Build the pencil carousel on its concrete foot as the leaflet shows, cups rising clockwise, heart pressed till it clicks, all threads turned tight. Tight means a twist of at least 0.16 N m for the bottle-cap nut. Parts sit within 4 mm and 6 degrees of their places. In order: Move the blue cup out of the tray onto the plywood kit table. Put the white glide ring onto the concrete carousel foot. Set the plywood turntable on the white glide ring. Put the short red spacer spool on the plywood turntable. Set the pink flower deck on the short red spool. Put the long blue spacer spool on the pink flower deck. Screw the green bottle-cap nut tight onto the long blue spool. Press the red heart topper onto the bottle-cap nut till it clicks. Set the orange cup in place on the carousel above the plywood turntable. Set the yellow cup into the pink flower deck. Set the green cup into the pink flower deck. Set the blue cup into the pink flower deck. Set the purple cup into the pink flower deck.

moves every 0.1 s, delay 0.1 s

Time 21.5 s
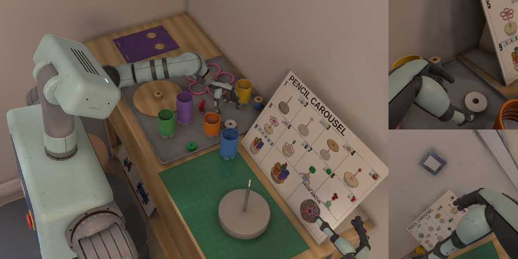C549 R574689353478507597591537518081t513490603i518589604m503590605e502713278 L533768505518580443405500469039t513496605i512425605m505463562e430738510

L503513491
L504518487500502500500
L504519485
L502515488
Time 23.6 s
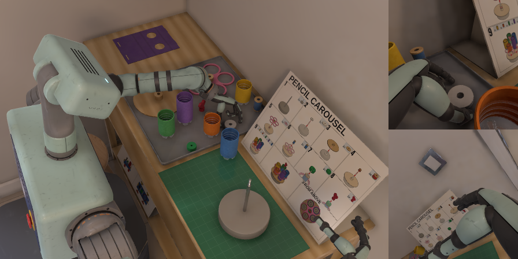C549 R574689352478507597591537518081t513490603i518589604m503590605e502713278 L535778498518580443404500470034t513493605i513429605m505463562e432743506

Lt500496500i500505500
Lt500496500i500505500
Lt500496500i500505500
Lt500496500i500505500
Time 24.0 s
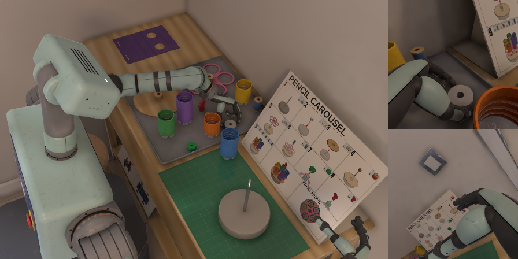C549 R574689352478507597591537518081t513490603i518589604m503590605e502713278 L535778498518580443404500470028t513489605i513434605m505463562e432743506

Lt499500500i500502500
Lt500496500i500505500
Lt501490499i501509499m500500498
Lt501485498i501513497m500500497
Lt501486498
L499497500t501485497i502515496m500500497
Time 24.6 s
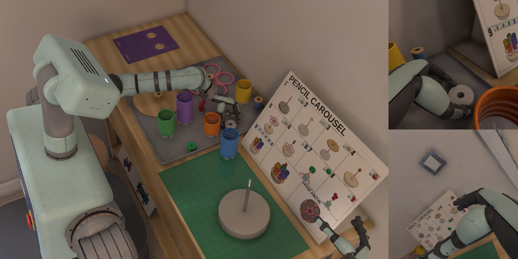C549 R574689352478507597591537518081t513490603i518589604m503590605e502713278 L535778498518580443404500470024t513487605i513438605m505463560e432743506

L499495500i502514497m500500497
L499489500
L499480500m500500497
L500470500
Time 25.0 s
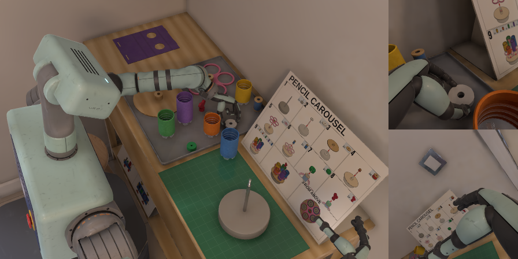C549 R574689353478507597591537518081t513490603i518589604m503590605e502713278 L535775498518580443404500470023t513486604i513438605m505463557e432742506

L501460500499499500500
L503454500m500500498
L507452498500499499500
L511458494
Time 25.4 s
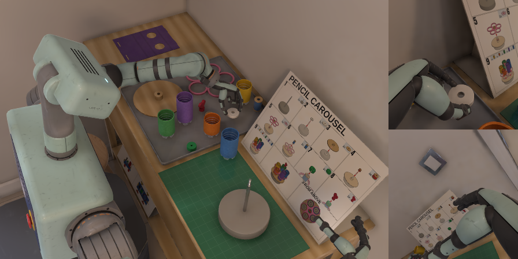C549 R574689353478507597591537518081t513490603i518589604m503590605e502713278 L537757498518580443405500469023t513486604i513438605m505463555e434733511

L515469490500499500500m500499499
L516481480
L514490468
L508493458500502499500
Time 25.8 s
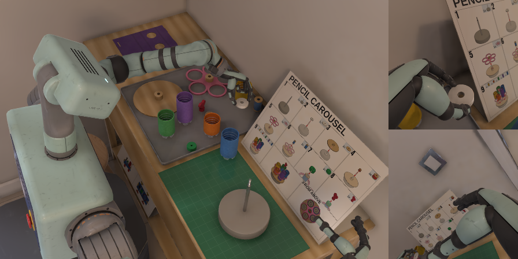C549 R574689353478507597591537518081t513490603i518589604m503590605e502713278 L543746493519580443405500468023t513486604i513438605m505463553e440728511

L501490453500503499500
L496486451500504500500
L493485451500504500500
L492484452499504500500
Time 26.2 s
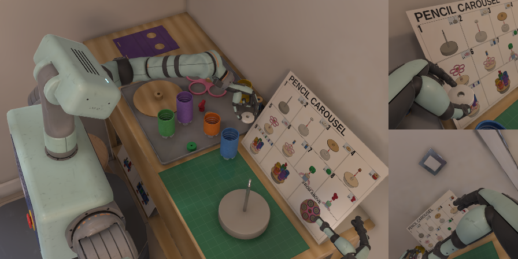C549 R574689352478507597591537518081t513490603i518589604m503590605e502713278 L544742470517580443404500472024t513486604i513438605m505462553e446728508

L492483452499505500500
L492484452500504500500
L492483453500504500500
L493483453
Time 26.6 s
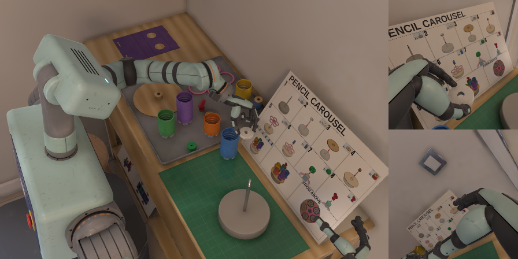C549 R574689352478507597591537518081t513490603i518589604m503590605e502713278 L541735448514580442402500478024t513486604i513438605m505462553e453726504

L494483452499502500500
L496483451
L498484451e527494475
L499487454500500500500
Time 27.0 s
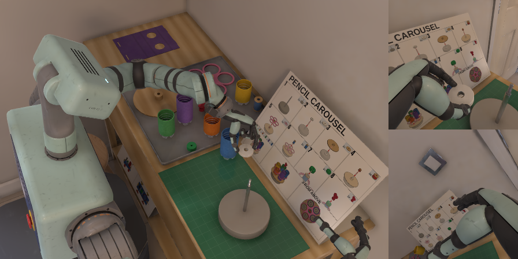C549 R574689352478507597591537518081t513490603i518589604m503590605e502713278 L539729429512580441402500480024t513486604i513438605m505462553e461723499

L500490458500499500500
L501496467
L501501479500499499500
L500503490
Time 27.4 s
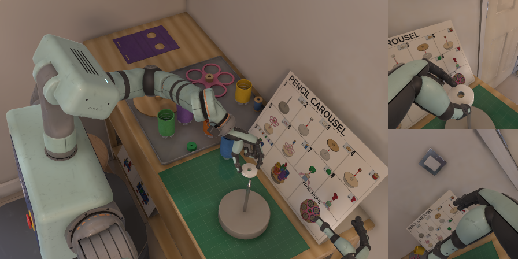C549 R574689352478506597591537518081t513490603i518589604m503590605e502713278 L539726411512580441402500479024t513486604i513438605m505462553e470720488

L499501497
L498499500499500500500
hold
hold
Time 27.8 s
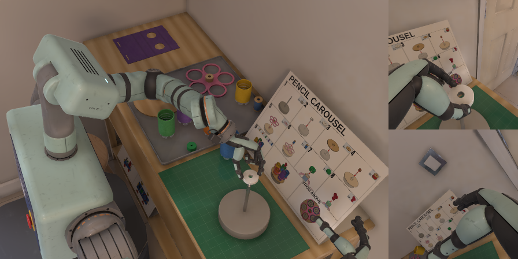C549 R574689353478507597591537518081t513490603i518589604m503590605e502712278 L539727408513580441402500479024t513486604i513438605m505462553e471721486

L500501502501500501500
L500503504
L499505503
L499507501
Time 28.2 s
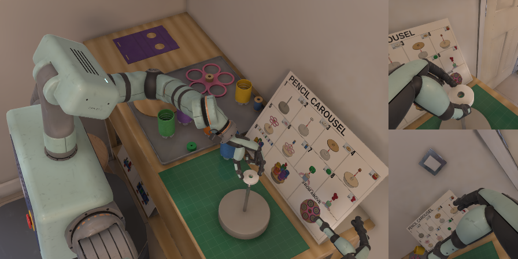C549 R574689352478507597591537518081t513490603i518589604m503590605e502712278 L540728409512580442402499478024t513486604i513438605m505462553e471722486

L499509500
L498511501
L498514501
L499517501
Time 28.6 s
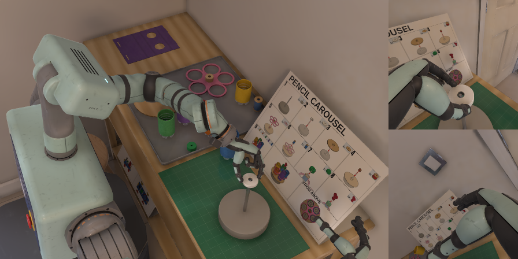C549 R574689352478507597591537518081t513490603i518589604m503590605e502712278 L540733409512580442402499479024t513486604i513438605m505462553e469725486

L499521500
L498525500
L498530501
L499534501
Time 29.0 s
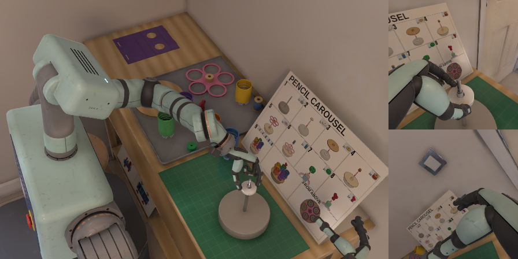C549 R574689352478507597591537518081t513490603i518589604m503590605e502712278 L540744409512580441402499479024t513486604i513438605m505462553e466733485

L499536500
L498536500
L498534500
L499529501
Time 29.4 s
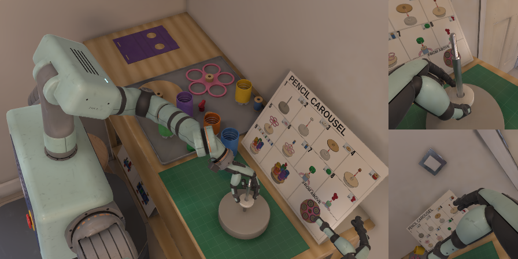C549 R574689352478507597591537518081t513490603i518589604m503590605e502712278 L540759409512580442402499479024t513486604i513438605m505462553e462740484

L499521501
L498512500
L498505500
hold
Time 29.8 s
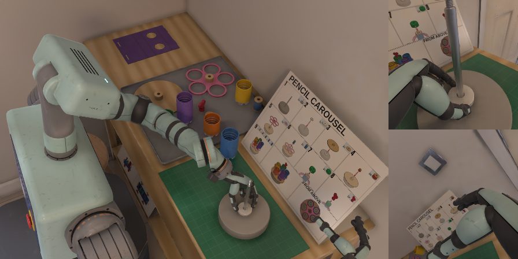C549 R574689352478507597591537518081t513490603i518589604m503590605e502712278 L540769409512580442402499479024t513486604i513438605m505462553e459745482

hold
Lt500493499i500507499
L499498501t500501500i500501500
Li500499500
L499498500t500501500i500498500
Lt500501500i500498500
L499497501t500502500i500497500
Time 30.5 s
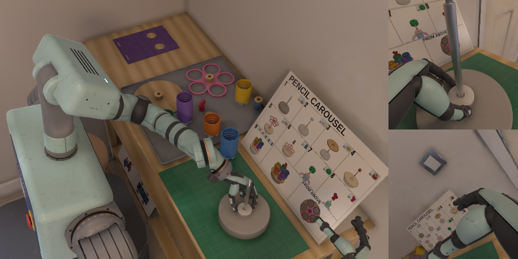C549 R574689352478507597591537518081t513490603i518589604m503590605e502712278 L540769409512580442402499479027t513489604i513436605m505462553e459745482

L498493503500499500500t500508500i500491500m500501503
L496489506t500507500m500501506
L493482513500496500500t500505500m500501506
L490476522500492500500t500501500m500500505e496492516
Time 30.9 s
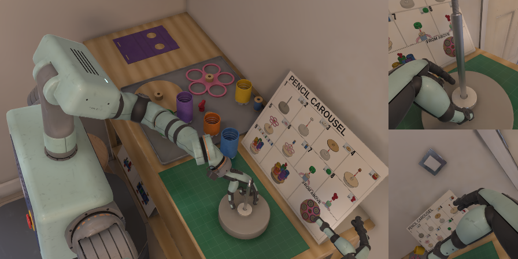C549 R574689352478507597591537518081t513490603i518589604m503590605e502712278 L539765412514580442403499475037t513495604i513428605m505464558e458744484

L486474531501489500500m500500504
L482474539501486500500
L479476543500484500500
L478479544500483501500
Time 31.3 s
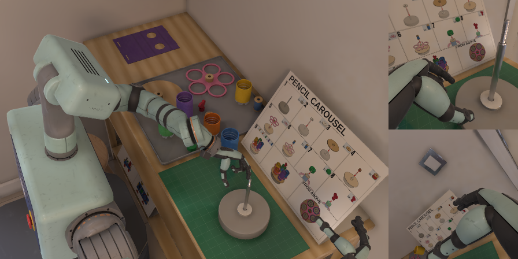C549 R574689352478507597591537518081t513490603i518589604m503590605e502713278 L532754428526580447410500456037t513495604i513427605m505464562e452741494

L479482545501484501500
L479483546501485501500
L479485547501487501500
L479487547501489500500e471486525
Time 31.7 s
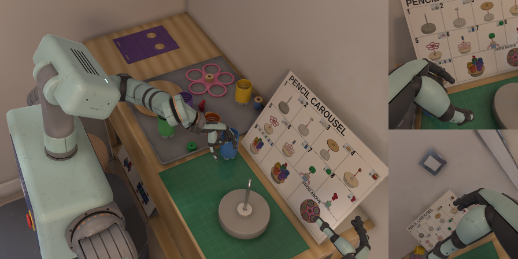C549 R574689352478506597591537518081t513490603i518589604m503590605e502713278 L525748446535581453421499439037t513495604i513427605m505464562e444740502

L478487548501490500500
L478488548500491501500
L478490548500492501500
L477491547501493501500
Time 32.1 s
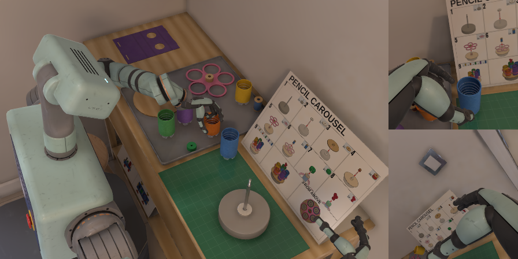C549 R574689352478507597591537518081t513490603i518589604m503590605e502713278 L516743470542582460432499427037t513495604i513427605m505464562e426731515

L476493547501493500500
L476495547501493500500
L474497546501493501500
L472499545501493501500
